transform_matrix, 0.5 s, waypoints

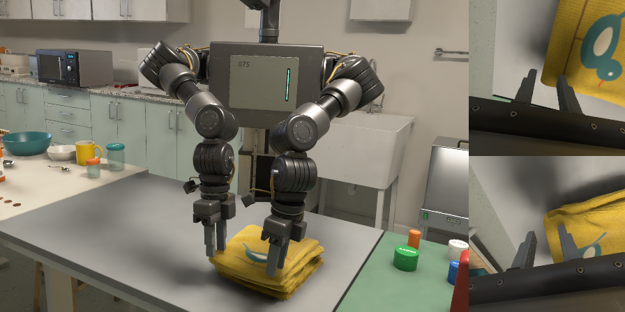R 615 -27 850, 10 7 -99, -95 31 -8, 35. L 661 114 850, 3 -12 -99, -95 31 -7, 33. Base. Camera 1486 173 1318, -95 -18 -27, -20 98 3
right matrix: -0.303 -0.947 0.103 0.615 -0.948 0.311 0.072 -0.027 -0.100 -0.076 -0.992 0.850; gripper: 0.035
left matrix: -0.313 -0.949 0.032 0.661 -0.944 0.307 -0.116 0.114 0.101 -0.067 -0.993 0.850; gripper: 0.033
base: 0.000 0.000 0.000

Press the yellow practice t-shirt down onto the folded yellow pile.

right matrix: -0.298 -0.943 0.145 0.618 -0.949 0.309 0.057 -0.028 -0.099 -0.121 -0.988 0.873
left matrix: -0.320 -0.944 0.077 0.664 -0.942 0.308 -0.131 0.112 0.100 -0.114 -0.988 0.874; gripper: 0.036
